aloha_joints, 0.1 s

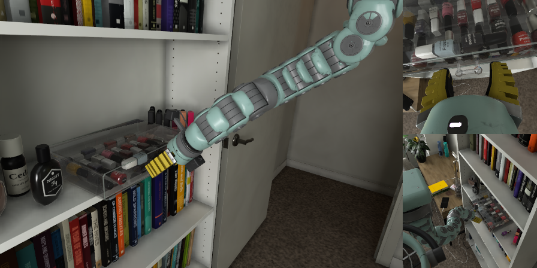R joints -88 -2 27 17 9 -20 87, 614 195 30, 70 4 -71, 4 -100 -2, 63. Torso joints 974. Camera 195 682 348, 51 -79 -34, -83 -55 6
[-1.537, -0.027, 0.463, 0.296, 0.163, -0.357, 1.525, 0.72, 0.974]

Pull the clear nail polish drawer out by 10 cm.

[-1.545, -0.015, 0.463, 0.273, 0.170, -0.336, 1.489, 0.69, 0.974]
